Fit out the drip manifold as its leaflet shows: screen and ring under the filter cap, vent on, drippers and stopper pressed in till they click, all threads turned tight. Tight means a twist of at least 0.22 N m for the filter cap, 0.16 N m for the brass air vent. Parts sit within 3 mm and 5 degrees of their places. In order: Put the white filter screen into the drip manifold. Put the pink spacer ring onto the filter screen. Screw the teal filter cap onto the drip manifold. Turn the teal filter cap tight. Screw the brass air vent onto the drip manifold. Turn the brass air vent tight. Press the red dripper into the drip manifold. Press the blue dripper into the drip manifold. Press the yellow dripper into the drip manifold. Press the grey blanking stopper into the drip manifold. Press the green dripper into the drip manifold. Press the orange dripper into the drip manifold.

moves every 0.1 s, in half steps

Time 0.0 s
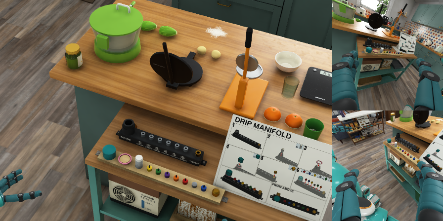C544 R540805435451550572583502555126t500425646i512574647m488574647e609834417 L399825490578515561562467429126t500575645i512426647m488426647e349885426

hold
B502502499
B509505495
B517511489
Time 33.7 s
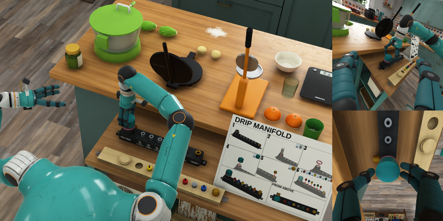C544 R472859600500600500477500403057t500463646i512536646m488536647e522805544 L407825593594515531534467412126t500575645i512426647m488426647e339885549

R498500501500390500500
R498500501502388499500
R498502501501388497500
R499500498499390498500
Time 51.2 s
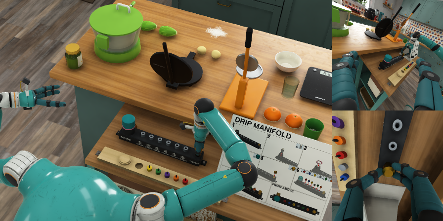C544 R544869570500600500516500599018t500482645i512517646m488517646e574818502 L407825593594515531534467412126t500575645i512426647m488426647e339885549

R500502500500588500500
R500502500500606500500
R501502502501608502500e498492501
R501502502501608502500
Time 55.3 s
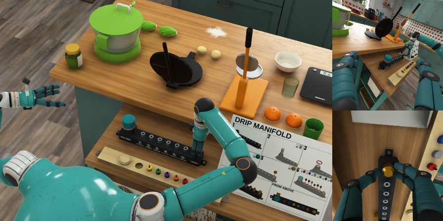C544 R544869571500600500484500401029t500476645i512522646m488523647e573814502 L407825593594515531534467412126t500575645i512426647m488426647e339885549

R499502498499392498500
R500500500499392498500
R500500500499392498500e500500500
R499498498502392499500
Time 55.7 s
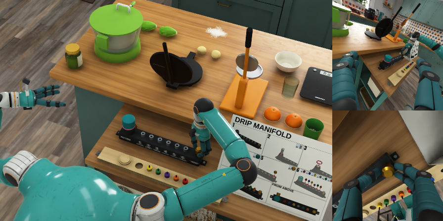C544 R543869571500600499561499421029t500476645i512522646m488523647e573815503 L407825593594515531534467412126t500575645i512426647m488426647e339885549

R499498498500392500500
R500502500500392500500
R500502500500392500500
R499500498499392498500e500502500
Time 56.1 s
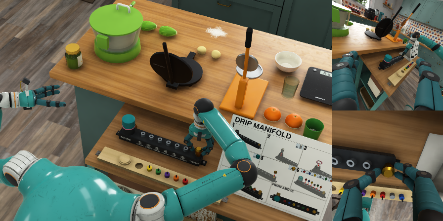C544 R543869571500600500598500481029t500476645i512522646m488523647e574817502 L407825593594515531534467412126t500575645i512426647m488426647e339885549

R499500498501392497500
R500500500500390500500
R502500499500392500500
R502500499500392500500t500504500i500496500m500495500e501500497
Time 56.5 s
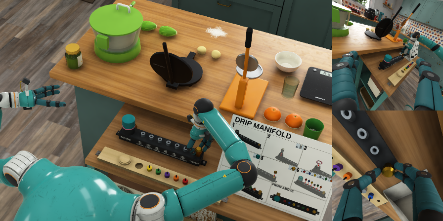C544 R543869571500600500580500560029t500476645i512522646m488523647e574818502 L407825593594515531534467412126t500575645i512426647m488426647e339885549

R502500499499392498500t500505500
R500498500501400497500i500496500m500495500
R500502500500438500500t500505500i500495500m500494500
Rt500499500m500499500
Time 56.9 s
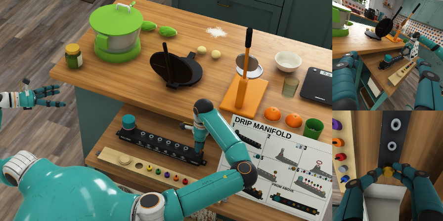C544 R544869570500600500516500599022t500480646i512519647m488518647e574818502 L407825593594515531534467412126t500575645i512426647m488426647e339885549

R500500500t500502499i500499500m500498499
R500500500500508500500t500510496i500494498m500493497
R500500500500546500500t500518493i500489496m500487495
R500500500500588500500t500523490i500484493m500483493
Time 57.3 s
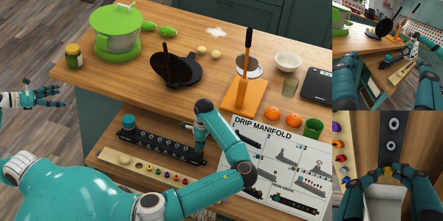C544 R544869570500600500522500598020t500480645i512518647m488517647e574819502 L407825593594515531534467412126t500575645i512426647m488426647e339885549

R498500501500606500500t500521491i500485494m500484494e499492498
R498500501500608500500t500521491i500485494m500484494
R498500501501608502500
R501500502501608502500
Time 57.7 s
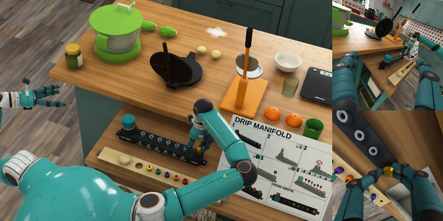C544 R543870570500600500589500545018t500482645i512517646m488517646e574817502 L407825593594515531534467412126t500575645i512426647m488426647e339885549

R501500502501608502500e499492498
R501500502500610500500
R501500502500610500500
R501500502501608502500
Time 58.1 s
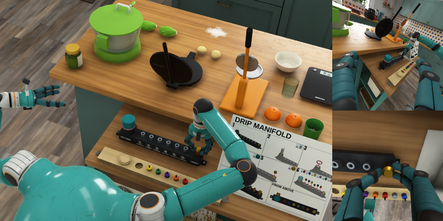C544 R543870571500600500593500464018t500482645i512517646m488517646e574816502 L407825593594515531534467412126t500575645i512426647m488426647e339885549

R501500502501608502500e497488499
R500500500499610503500
R500500500501610502500
R500500500500608500500
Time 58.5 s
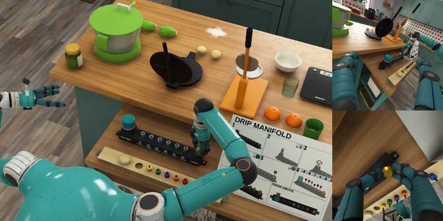C544 R543870571500600500537500407018t500482645i512517646m488517646e573815502 L407825593594515531534467412126t500575645i512426647m488426647e339885550

R500500500500608500500
R502500499501608502500
R502500499501608502500e500490496
R500500500499610503500
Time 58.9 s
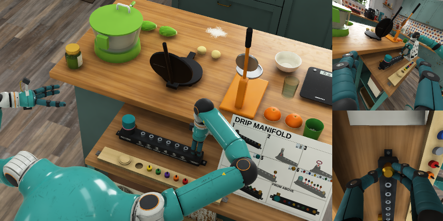C544 R544870571500600500457500410018t500482645i512517646m488516646e573814502 L407825593594515531534467412126t500575645i512426647m488426647e339885549

R500500500501610502500
R500500500500608500500
R500500500500608500500
R499500498501608502500e500492496
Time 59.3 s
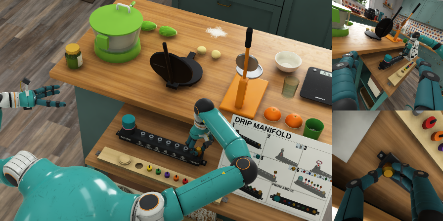C544 R544870571500600500408500461018t500482645i512517646m488516646e573813502 L407825593594515531534467412126t500575645i512426647m488426647e339885549

R499500498501610502500
R499500498498602501500
R500500500500562500500
R500500500500522500500
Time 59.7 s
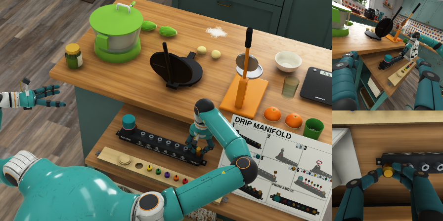C544 R544870571500600500406500535018t500482645i512517646m488516646e573812501 L407825593594515531534467412126t500575645i512426647m488426647e339885549

hold
hold
R500500500500498500500t500516494i500488496m500488496
R500500500500496500500t500506498i500496499m500496499
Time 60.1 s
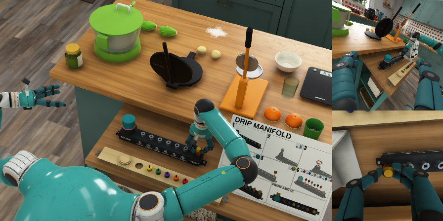C544 R544870571500600500408500538018t500482645i512517646m488517646e573812501 L407825593594515531534467412126t500575645i512426647m488426647e339885549

Rt500499500i500501500m500501500
R500500500500490500500t500498500i500502500m500502500
R500500500500452500500t500497500i500503500m500503500e499494498
R498500501500412500500t500497500i500503500m500503500
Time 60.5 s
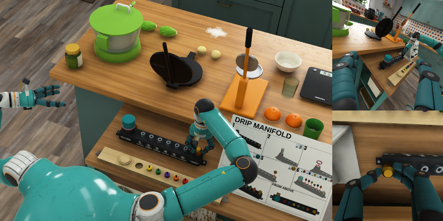C544 R544870571500600500402500522024t500479646i512520646m488519647e573812501 L407825593594515531534467412126t500575645i512426647m488426647e339885549

R499500503502396499500m500503500
R501500502502392499500
R500500500499390498500i500501500m500502500
R498500501499392498500i500501500
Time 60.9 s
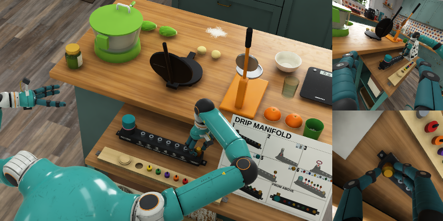C544 R544870571499600500411500454028t500477646i512522646m488522647e573813502 L407825593594515531534467412126t500575645i512426647m488426647e339885549

R498500501499392498500i500501500e500500500
R498500501502392499500t500499500
R498500501502392499500
R500502500499392498500
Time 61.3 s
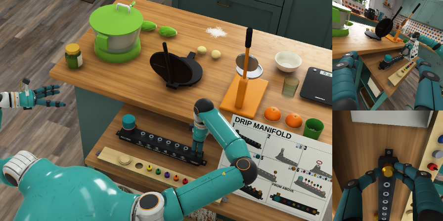C544 R543870571500600500474500404029t500476646i512522647m488522647e573814502 L407825593594515531534467412126t500575645i512426647m488426647e339885549

R500500500499392498500
R499500498500392500500e500500500
R499500498500392500500
R500498500501392497500
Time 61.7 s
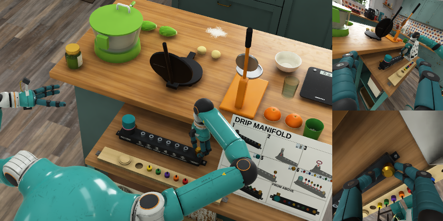C544 R543870571500600500562500421030t500476646i512523647m488523647e574815502 L407825593594515531534467412126t500575645i512426647m488426647e339885549

R500500500501392497500
R499500498500392500500
R499500498500392500500
R499500498499392498500e500502500
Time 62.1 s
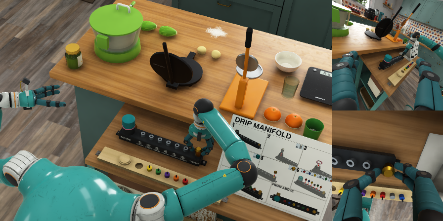C544 R543870571500600500600500492030t500476646i512523647m488523647e574817502 L407825593594515531534467412126t500575645i512426647m488426647e339885549

R499500498499392498500
R500500500500392500500
R502500499500392500500e501500497
R502500499499392498500t500504500i500496500m500496500
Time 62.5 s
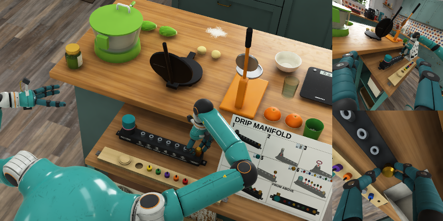C544 R543870570500600500574500567030t500476646i512523647m488523647e574818502 L407825593594515531534467412126t500575645i512426647m488426647e339885549

R502500499499390498500t500505500i500495500m500495500
R500502500500398500500t500505500m500495500
R501500502500438500500t500505500i500495500m500495500
Rt500504499i500497499m500497499
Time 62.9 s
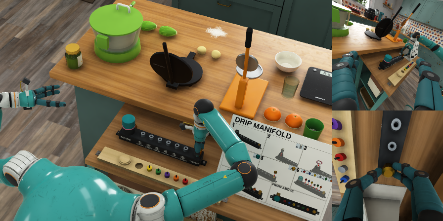C544 R543870570500600500515500599022t500480646i512518647m488518647e574819502 L407825593594515531534467412126t500575645i512426647m488426647e339885549

Rt500512495i500492497m500492497
R500500500500510500500t500519491i500487494m500486494
R500500500500548500500t500522490i500485494m500484494
R500498500500586500500m500483494e500492496
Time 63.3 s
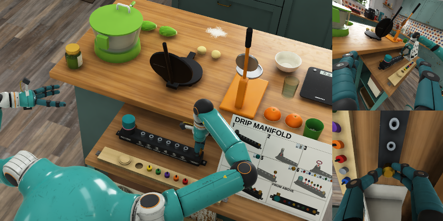C544 R543870570500600500522500598019t500481645i512516646m488517646e574819502 L407825593594515531534467412126t500575645i512426647m488426647e339885549

R500498500501604502500
R500498500501608502500
R500498500500610500500
R500498500500610500500e498490501 Le498500501
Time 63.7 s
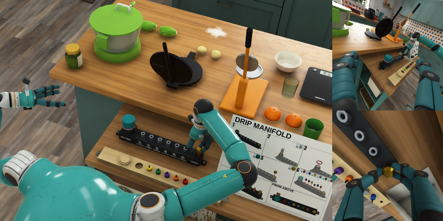C544 R543870571500600500589500545018t500482645i512516646m488517646e574818502 L407825593594515531534467412126t500575645i512426647m488426647e339885549

R500498500501608502500
R500498500501608502500
R500498500499610503500
R500498500498610501500e498492501
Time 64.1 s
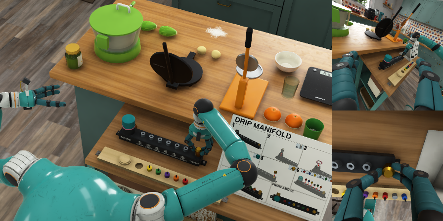C544 R543870571500600500593500464018t500482645i512516646m488517646e574817502 L407825593594515531534467412126t500575645i512426647m488426647e339885549

R500498500500608500500
R500498500501608502500
R500498500501608502500
R500498500500608500500e499492498
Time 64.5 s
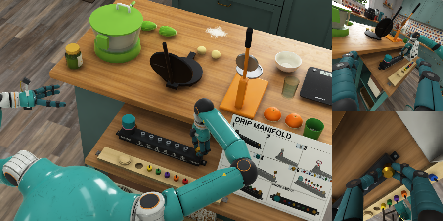C544 R544870571500600500537500407018t500482645i512516646m488517646e574816502 L407825593594515531534467412126t500575645i512426647m488426647e339885549

R500498500500608500500
R500498500501610502500
R500498500501610502500e500492496
R500500500500608500500
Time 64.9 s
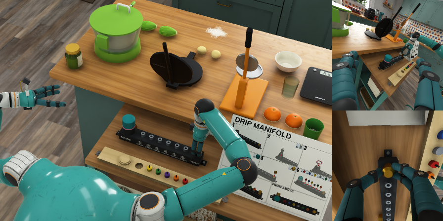C544 R544870571500600500457500410018t500482645i512516646m488517646e573814502 L407825593594515531534467412126t500575645i512426647m488426647e339885549

R498500501500608500500
R500498500501608502500
R500498500501608502500e498486496
R498500501500610500500
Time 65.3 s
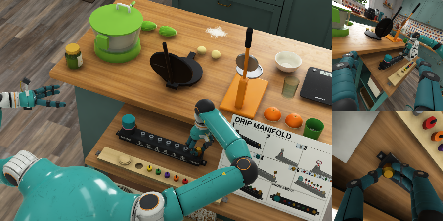C544 R544870571499600500408499461018t500482645i512516646m488517646e573813501 L407825593594515531534467412126t500575645i512426647m488426647e339885549

R498500501500610500500
R498498501500600500500
R500498500500562500500
R501500502500522500500
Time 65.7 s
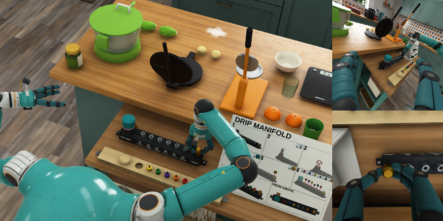C544 R544870571500600500407500537018t500482645i512516646m488517646e573812501 L407825593594515531534467412126t500575645i512426647m488426647e339885549

hold
hold
Rt500516493i500490496m500487495
R499498503500496500500t500506498i500496499m500496499
Rt500499500i500501500m500501500
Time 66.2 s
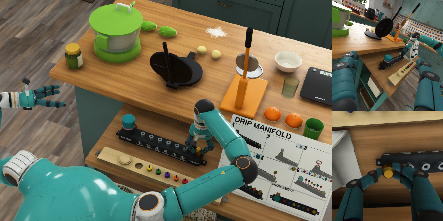C544 R544870571500600500407500538019t500481645i512516646m488517647e573812501 L407825593594515531534467412126t500575645i512426647m488426647e339885549

R501500502500488500500t500498500i500502500m500502500
R501500502502452499500t500497500i500503500m500503500
R501500502502412499500i500503500m500504500
R500500500499394498500t500498500m500503500e499500503
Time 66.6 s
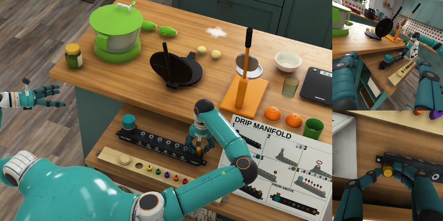C544 R544870571500600501400500503025t500478645i512520646m488520647e573813501 L407825593594515531534467412126t500575645i512426647m488426647e339885549

R498500501499392498500t500499500
R498500501500392500500i500501500m500502500
R500502500499392498500i500502500
R500502500499392498500m500501500
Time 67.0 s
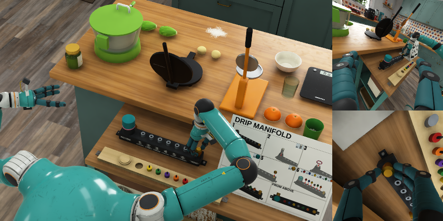C544 R544870571500600500430500429028t500477645i512521646m488523647e573814502 L407825593594515531534467412126t500575645i512426647m488426647e339885549

R498500501500392500500t500499500
R498500501500392500500e501500497
R500500500501392497500
R499498498501392497500
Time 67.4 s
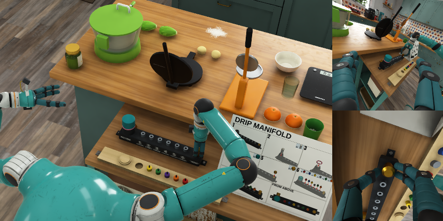C544 R543870571500600500504500400030t500476646i512522646m488523647e573814502 L407825593594515531534467412126t500575645i512426647m488426647e339885549

R499500498500392500500
R500500500500392500500
R500500500499392498500e500502500
R499500498499392498500
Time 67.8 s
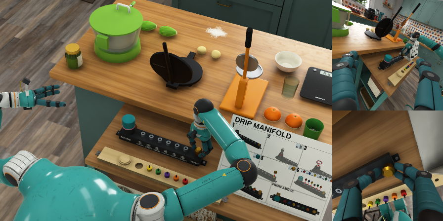C544 R543870571500600500576500435030t500476646i512522646m488523647e574816502 L407825593594515531534467412126t500575645i512426647m488426647e339885549

R499500498500392500500
R500500500500392500500
R500500500500392500500e501500497
R499500498500392500500
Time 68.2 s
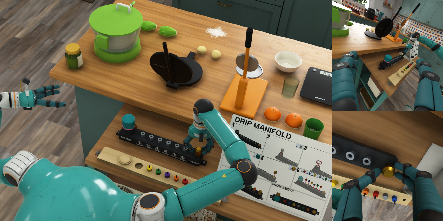C544 R543870571500600500600500502030t500476646i512522646m488523647e574817502 L407825593594515531534467412126t500575645i512426647m488426647e339885549

R501500497501392497500
R502500499501392497500
R500500500500392500500t500504500i500497501m500495500
R500500500500392500500t500505500i500496501e500502500
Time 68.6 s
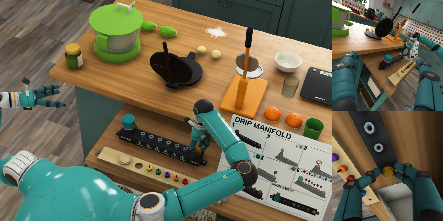C544 R543870570500600500567500575030t500476646i512522646m488523647e574818502 L407825593594515531534467412126t500575645i512426647m488426647e339885549

R502500499499398498500t500505500i500496500m500495500
R500500500499438498500t500505500i500494500m500494500
R501500502500480500500t500500499i500494500m500499500
Rt500507497i500494498m500494498
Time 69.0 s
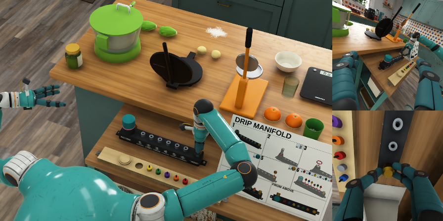C544 R544870570500600500514500599021t500480646i512518647m488518647e574819502 L407825593594515531534467412126t500575645i512426647m488426647e339885549

R500500500500508500500t500521490i500485493m500484493
R497500499500548500500t500527487i500481491m500480491
R498500501501592502500
R498498501501610502500e499492498
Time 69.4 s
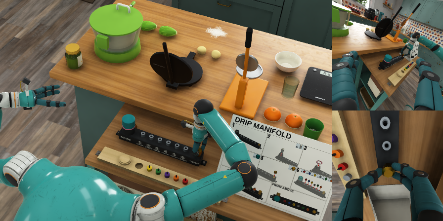C544 R543870570500600500548500588018t500482645i512517646m488516646e574819502 L407825593594515531534467412126t500575645i512426647m488426647e339885549

R498498501500614500500t500526487i500480491m500480491
R498498501500614500500t500529485i500478490m500478490
R498498501501612502500t500532482i500475488m500475488e499492498
R499498503501612502500t500533481i500474487m500474487
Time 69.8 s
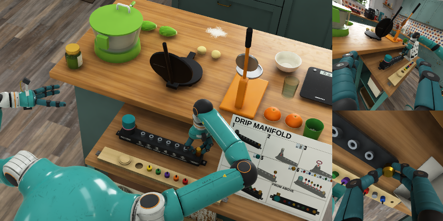C544 R543870571500600500598500521017t500482644i512517646m488516646e574817502 L407825593594515531534467412126t500575645i512426647m488426647e339885549

R501498502501614502500
R501498502501614502500
R500498500501614502500e498492501
R500498500499614503500
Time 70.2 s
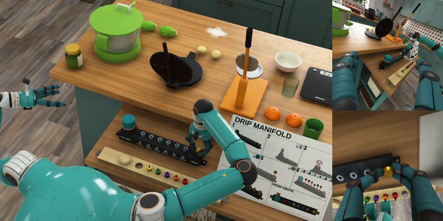C544 R543870571500600500585500448017t500482644i512517646m488516646e574816502 L407825593594515531534467412126t500575645i512426647m488426647e339885549

R500498500499614503500
R500498500500612500500
R500498500500612500500e497486499
R500498500501614502500
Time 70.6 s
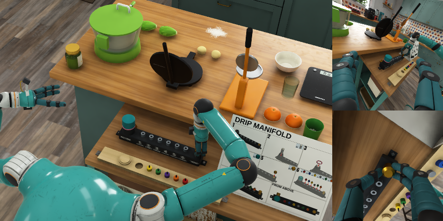C544 R543870571500600500516500401017t500482644i512517646m488516646e573815502 L407825593594515531534467412126t500575645i512426647m488426647e339885549

R500498500501614502500
R500498500501614502500
R499498498500612500500
R499498498500614500500
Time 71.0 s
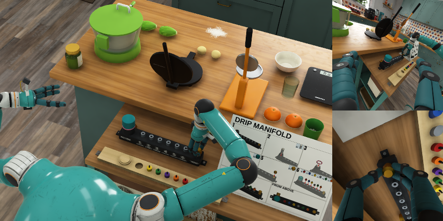C544 R544870571500600500428500431017t500482644i512516646m488516646e573814502 L407825593594515531534467412126t500575645i512426647m488426647e339885549

R499498498501606502500t500530484i500477490m500477490e499492498
R499498498501566502500t500533481i500474488m500474488
R499498498500524500500
Ri500476488
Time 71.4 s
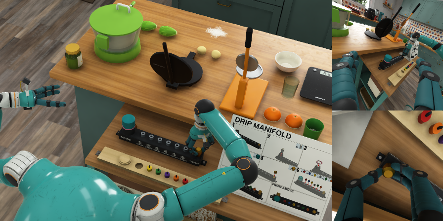C544 R544870571500600500403500474017t500482644i512515646m488517646e573813501 L407825593594515531534467412126t500575645i512426647m488426647e339885549

hold
Rt500526487i500482492m500479491
Rt500509497i500493498m500493498
R498498501500500500500t500499500i500501500m500501500
Rt500498500i500502500m500502500
R499496503t500497500i500503500m500503500
R498480501t500497500i500504500m500504500
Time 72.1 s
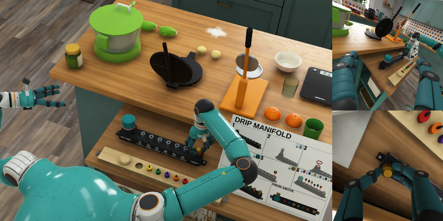C544 R544870571500600500403500474022t500479645i512518646m488519646e573813502 L407825593594515531534467412126t500575645i512426647m488426647e339885549

R499462498500494500500t500501500i500502500m500501500
R496460491500460500500
R490470483497426499500
R488484479497408499500e501492493
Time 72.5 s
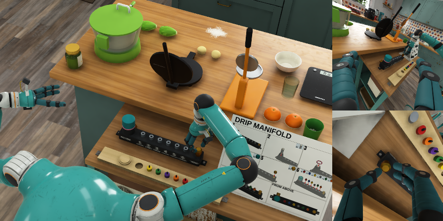C544 R543863570499600500411499455024t500479645i512520646m488520646e573811501 L407825593594515531534467412126t500575645i512426647m488426647e339885549

R487494477498402501500
R486498478496400502500
R486500478496400502500t500499500
R487500475498400501500
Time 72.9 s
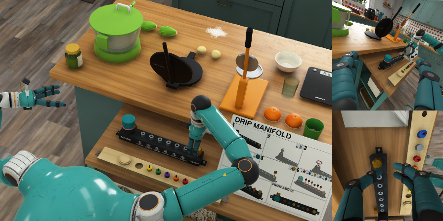C544 R540861564500600497474497403024t500479645i512520646m488520646e574811499 L407825593594515531534467412126t500575645i512426647m488426647e339885549

R488500474497400499500e504500489
R488500474497400499500e504500489
R488500474497400499500e504500489
R488500473498398496500e505500487
